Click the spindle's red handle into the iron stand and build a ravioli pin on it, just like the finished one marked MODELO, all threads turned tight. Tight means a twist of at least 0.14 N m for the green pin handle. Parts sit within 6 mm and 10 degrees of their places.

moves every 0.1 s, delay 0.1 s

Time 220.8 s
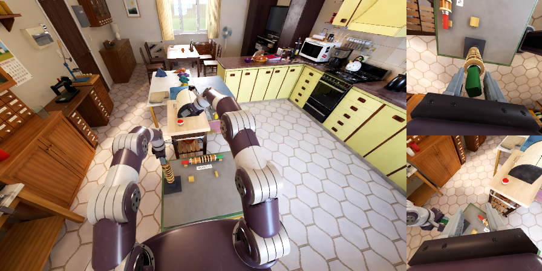C546 R475622414441570540556500583050e527570324 L439686374500600500536500407045e443587317

L501499499500481500500
hold
hold
L500499498500504500500
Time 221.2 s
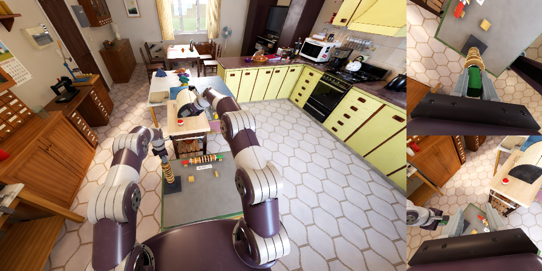C546 R475622414441570540556500583050e527570323 L439686374500600500557500418028e443588317

L500499498500525500495
L499499498500548500500
L499499498500559500500
L499499499500561500500
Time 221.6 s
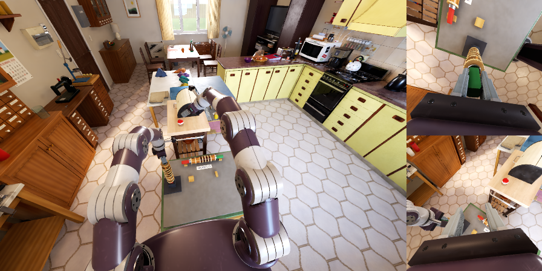C546 R475622414441570540556500583050e527570324 L439686374500600500514500401028e443587317

L500499499500561500500
L500499500500561500500
L500499500500562500500
L500499500500561500500
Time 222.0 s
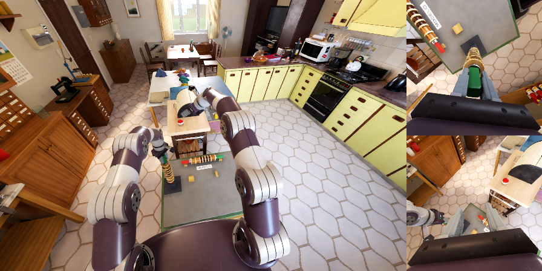C546 R475622414441570540556500583050e527570324 L439686374500600500432500427028e443587318

L500499500500561500500
L501499500500561500500
L501499500500561500500
L502499500500561500500
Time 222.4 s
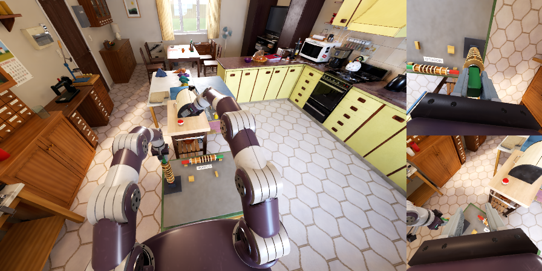C546 R475622414441570540556500583050e527570324 L439686374500600501400500508028e443587318

L502499500500561500500
L502499500499561500500
L503499499499562500500
L503499499500561500500
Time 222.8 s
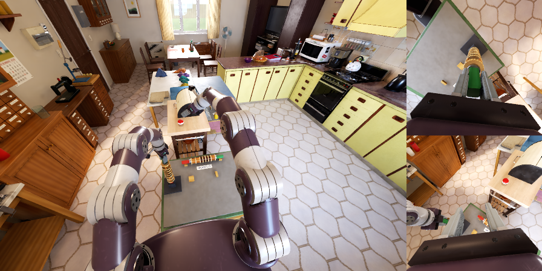C546 R475622414441570540556500583050e527570324 L439686374500600501444500583028e443588318

L503499499500561500500
L503499498500561500500
L503499498500561500500
L503499498500558500500
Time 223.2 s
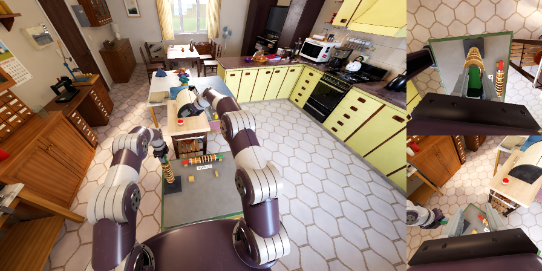C546 R475622413441570540556500583050e527570323 L439686374500600501531499595028e443588317

L503499497500548500500
L502499497500535500500
L502499497500519500500
L502499497500507500500
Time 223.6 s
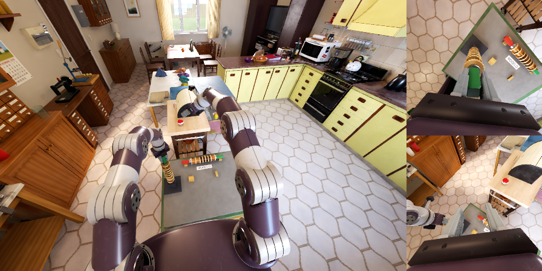C546 R475622413441570540556500583050e527570323 L439686374500600501580499559028e443588317

hold
hold
L501499498500500500500
hold
hold
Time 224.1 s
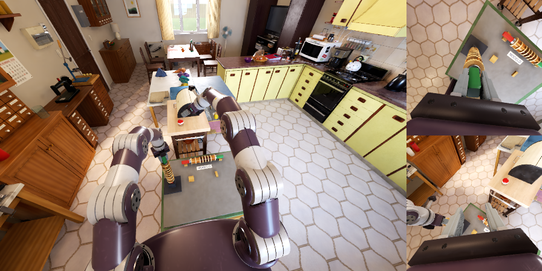C546 R475622413441570540556500583050e527570323 L439686374500600501583499556028e443588317

hold
L500499499500500500500
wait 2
L501499498
L501499498500500500518
hold
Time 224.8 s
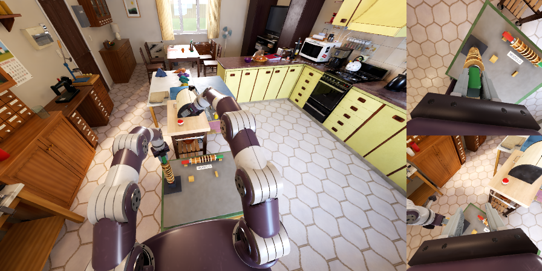C546 R475622414441570540556500583050e527570324 L439686375500600501583499556028e443588317

hold
hold
L500499499
L500499499500483500500
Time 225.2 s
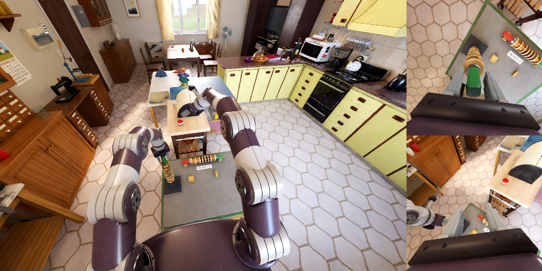C546 R475622414441570540556500583050e527570324 L439686375501600500583499556046e443588318

L500499498500459500500
L501499497500444500500
L501499497500439500500
L501499498500438501500
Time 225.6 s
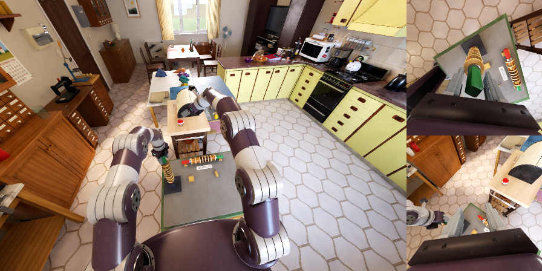C546 R475622414441570540556500583050e527570324 L439686374501600500525499597046e443588317

L500499499500439501500
L500499499500438500500
L500499499500439500500
L500499499500439500500
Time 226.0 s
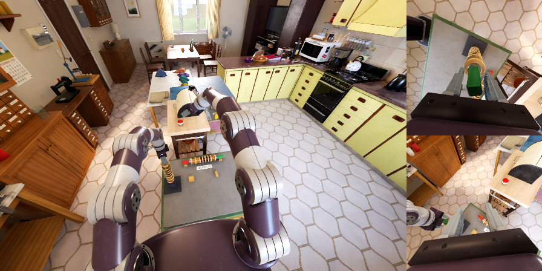C546 R475622414441570540556500583050e527570324 L439686374500600500440500580046e443588317

L500499498500439500500
L500499498500438500500
L500499498500439500500
L501499499500439500500
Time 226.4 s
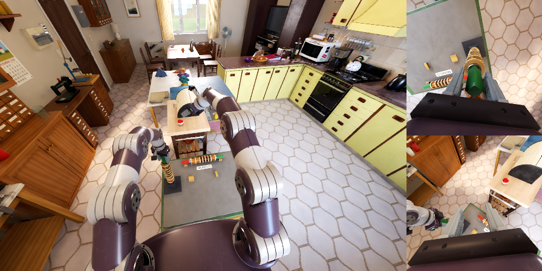C546 R475622414441570540556500583050e527570324 L439686374500600500400500503046e443588317

L501499499501439500500
L500499499501438500500
L500499498500439500500
L500499498500439500500
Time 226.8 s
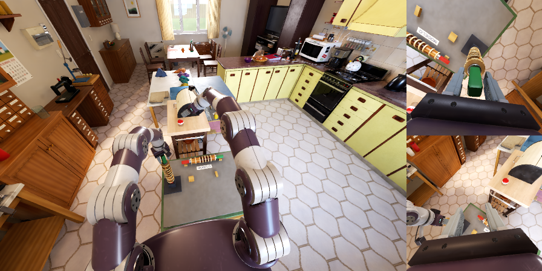C546 R475622414441570540556500583050e527570324 L439686374500600501436501423046e443588317

L500499499500439500500
L500499499500439500500
L500499499500440500500
L501499499500446500500
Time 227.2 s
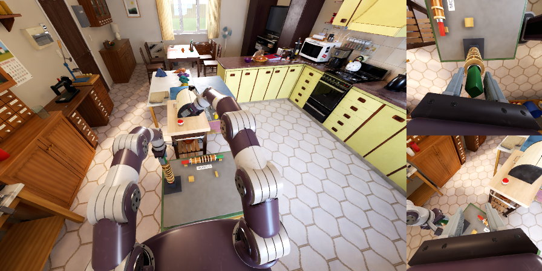C546 R475622414441570540556500583050e527570324 L439686374500600500520500402046e443588317

L501499498500459500478
L500499498501475500500
hold
L501499499500498500500
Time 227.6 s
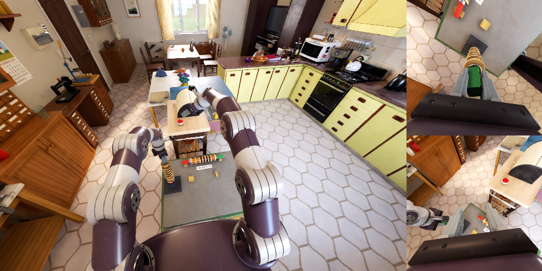C546 R475622414441570540556500583050e527570324 L439686374501600501557500418029e443588317

hold
L501499499500516500494
L501499498500540500500
L501499499500555500500
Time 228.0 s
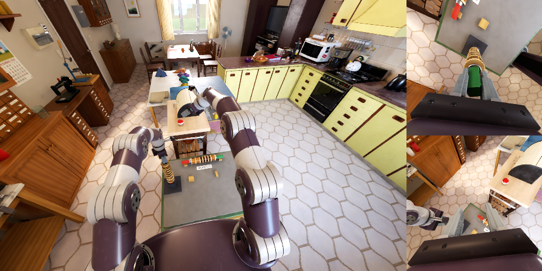C546 R475622414441570540556500583050e527570324 L439686374500600500533500406029e443588317

L501499499500560500500
L501499499500561500500
L501499499500561500500
L501499499500561500500
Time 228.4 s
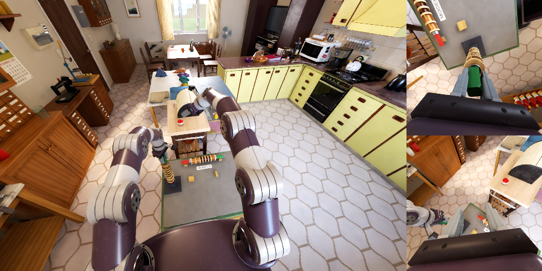C546 R475622414441570540556500583050e527570324 L439686374500600500448500415029e443588317

L501499499500561500500
L501499499500562500500
L501499499500562500500
L501499499500561500500
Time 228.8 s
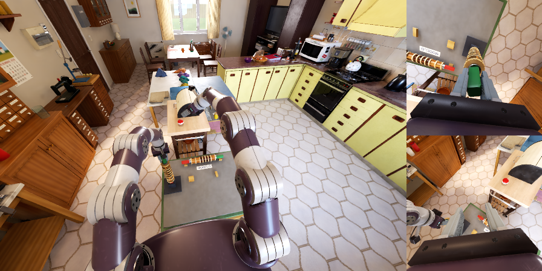C546 R475622414441570540556500583050e527570324 L439686374500600500401500488029e443588317

L501499498500561500500
L501499498500561500500
L501499499500561500500
L501499499500561500500
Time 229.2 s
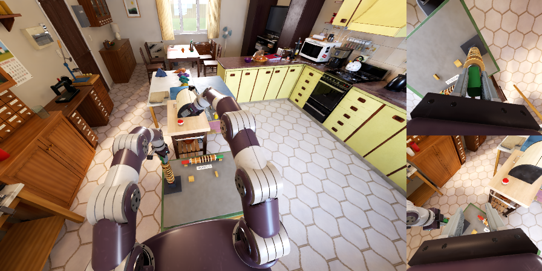C546 R475622414441570540556500583050e527570324 L439686374500600501428500570029e443588317

L501499498500561500500
L501499498500561500500
L501499499500562500500
L501499499499561500500
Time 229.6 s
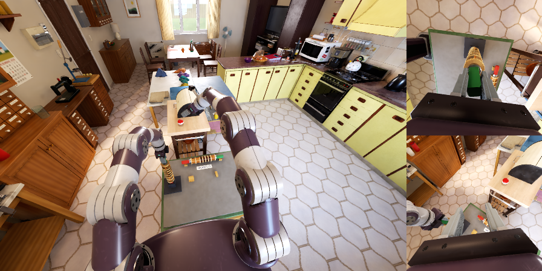C546 R475622414441570540556500583050e527570324 L439686374500600501511499599029e443588317

L501499498500560500500
L501499498500554500500
L501499499500542500500
L501499499500525500500
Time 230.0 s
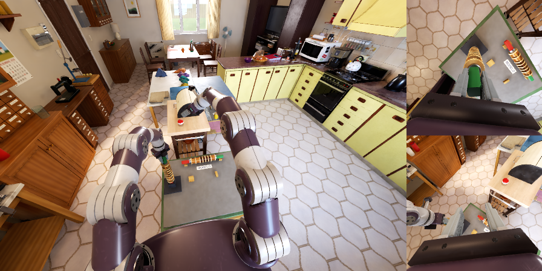C546 R475622414441570540556500583050e527570324 L439686374500600501576499565029e443588317

L501499498500511500500
hold
hold
L501499499500499500517
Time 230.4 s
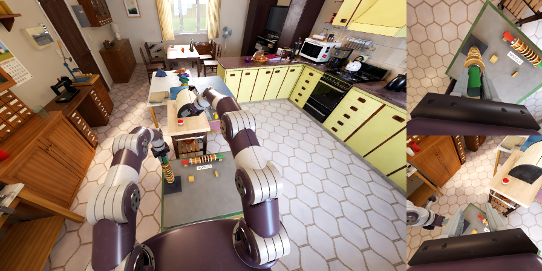C546 R475622414441570540556500583050e527570324 L439686374500600501582499557029e443588317

hold
L501499499500500500500
hold
L500499499500494500500
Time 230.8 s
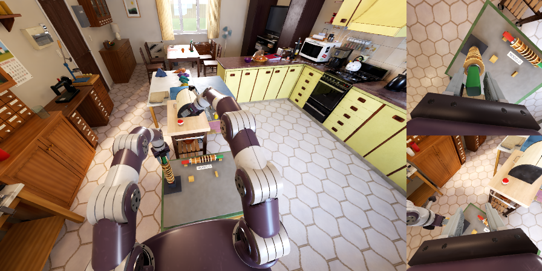C546 R475622414441570540556500583050e527570324 L439686374500600501582499557046e443588317

L499499498500473500500
L500499498500451500500
L500498499500440500500
L500498499500439500500
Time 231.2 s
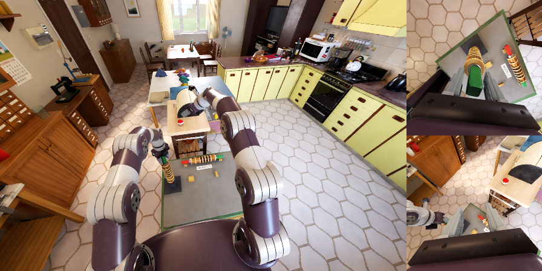C546 R475622414441570540556500583050e527570324 L439686374501600500536499593046e443588317

L500499499500438500500
L500500498500438500500
L500499498500439500500
L500499499500439500500
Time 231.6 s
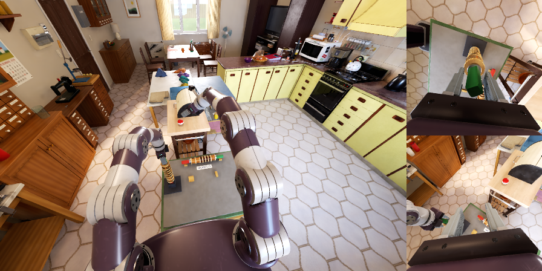C546 R475622414441570540556500583050e527570324 L439686374501600501449500586046e443588317

L501499499500439500500
L501499499500439500500
L500499498500439500500
L500499498500439500500
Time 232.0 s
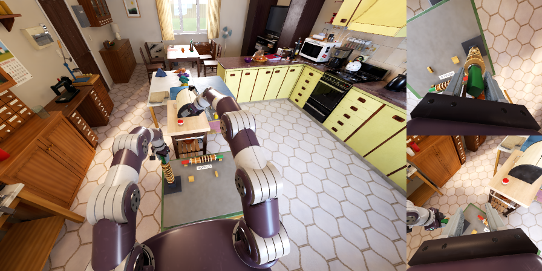C546 R475622414441570540556500583050e527570324 L439686374500600501401500514046e443588317

L500499499500439500500
L500499499500445500478
L500499499500467500500
L500499498500488500500
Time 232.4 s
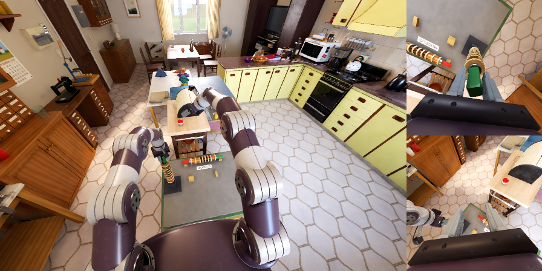C546 R475622414441570540556500583050e527570324 L439686374500600500417500444029e443588317

hold
L501499499500506500500
L501499499500528500494
L501499499500549500500
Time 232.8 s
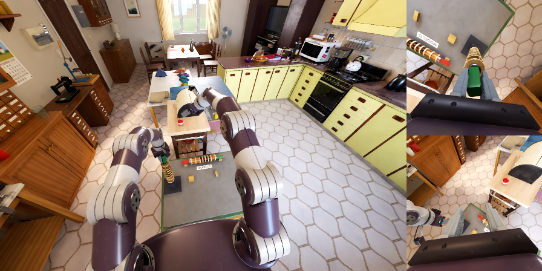C546 R475622414441570540556500583050e527570324 L439686374500600500410500457029e443588317

L501499499500559500500
L501499499500561500500
L501499499500561500500
L501499499500560500500
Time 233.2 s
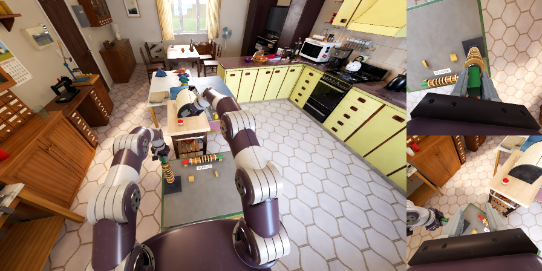C546 R475622414441570540556500583050e527570324 L439686374500600500409500542029e443588317

L501499498500552500500
L501499498500542500500
L501499499500531500500
L501499499500521500500
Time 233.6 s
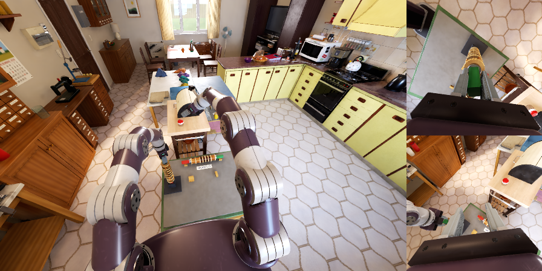C546 R475622414441570540556500583050e527570324 L439686374500600501452500588029e443588317

L501499498500514500500
L501499498500510500500
L501499499500508500500
L501499499500506500500
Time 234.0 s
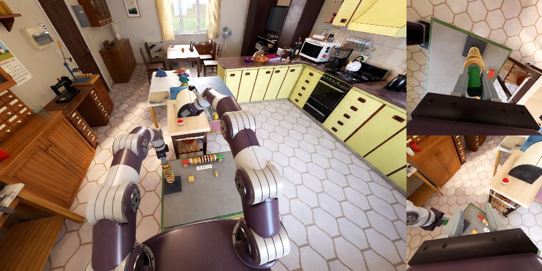C546 R475622414441570540556500583050e527570324 L439686374500600501468499595029e443588317

L501499499500504500500
hold
hold
L501499498500507500500
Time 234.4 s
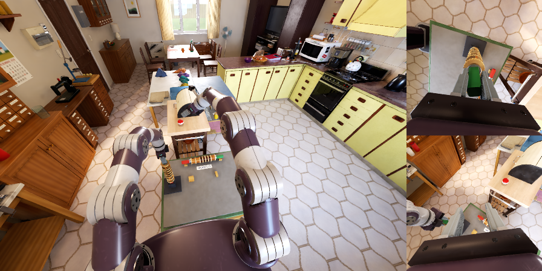C546 R475622414441570540556500583050e527570324 L439686374500600501471499596029e443588317

L501499498500515500500
L501499499500517500500
L501499499500514500500
L501499498500509500500
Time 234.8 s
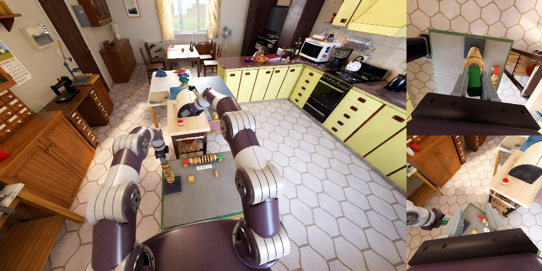C546 R475622414441570540556500583050e527570324 L439686374500600501491499600029e443588317

L501499498500505500500
hold
hold
L500499499500500500524
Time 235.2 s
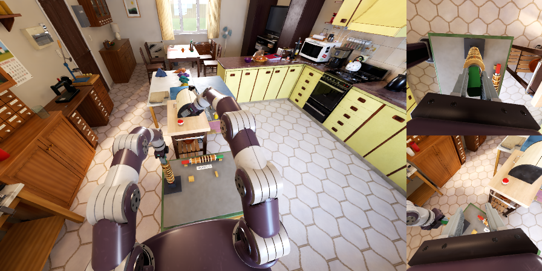C546 R475622414441570540556500583050e527570324 L439686374500600501495499600029e443588317

L500498499
L500493499
L500487499501500500500
L500478499503500500500
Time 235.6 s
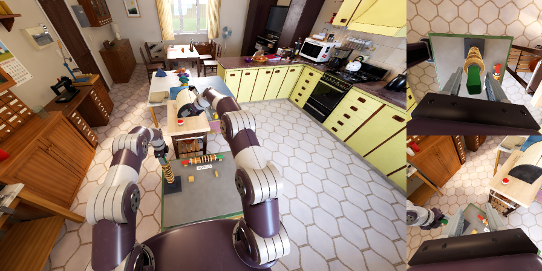C546 R475622414441570540556500583050e527570324 L439684374500600501495499600053e443586316

L500470499504500500500
L497466496503500500500
L493468492503500500513
L486475483
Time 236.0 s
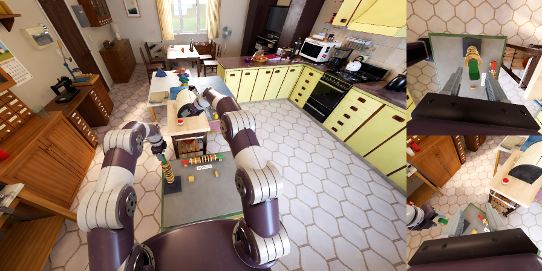C546 R475622414441570540556500583050e527570324 L437671373500600507495493600058e442576311

L479483475501500500520
L473489469
L471491465499500500513
L471492465
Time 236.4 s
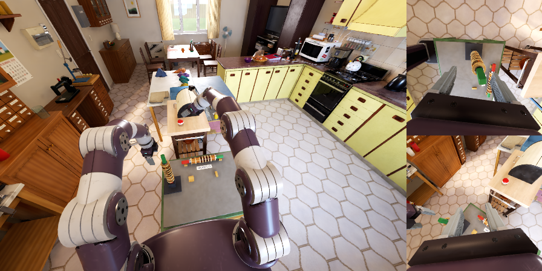C546 R475622414441570540556500583050e527570324 L427665362500600508495492600091e437566302

L472493467499500501503
L479495475
L487497483
L494498491
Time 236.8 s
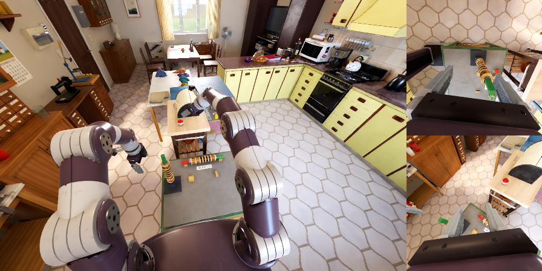C546 R475622414441570540556500583050e527570324 L418663352500600508495492600094e434562296

hold
L500499499500500500500
hold
hold
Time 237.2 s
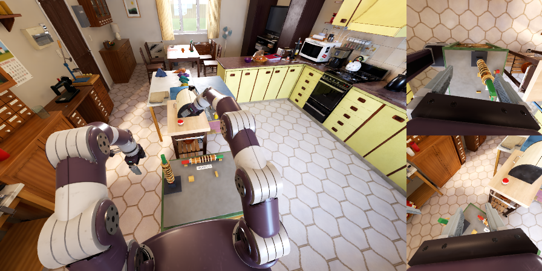C546 R475622414441570540556500583050e527570324 L417663351500600508495492600094e433561295

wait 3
L501499499
hold
hold
L501499498
hold
hold
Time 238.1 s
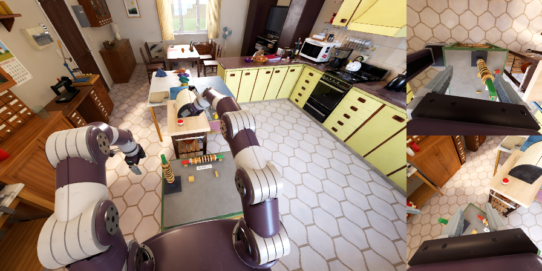C546 R475622414441570540556500583050e527570324 L417663351500600508495492600094e433561295

hold
hold
hold
hold
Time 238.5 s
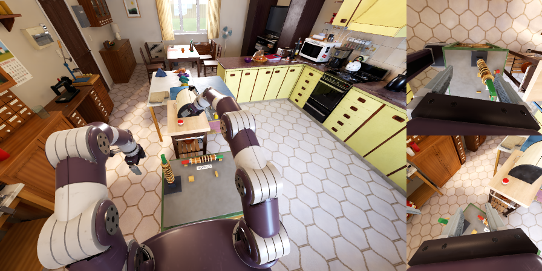C546 R475622414441570540556500583050e527570324 L417663351500600508495492600094e433561295

hold
hold
hold
hold
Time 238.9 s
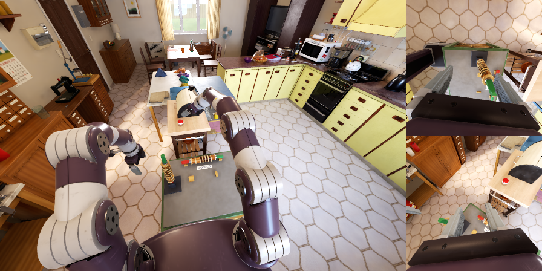C546 R475622414441570540556500583050e527570324 L417663351500600508495492600094e433561295

done
